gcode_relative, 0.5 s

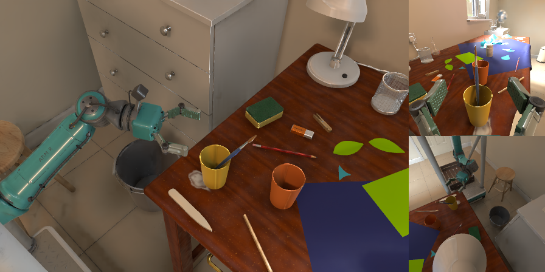R 716 -228 925, 47 -88 -7, -88 -48 0, 96. Camera 352 -590 1534, 47 43 -77, 68 -74 0

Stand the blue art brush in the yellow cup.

M2
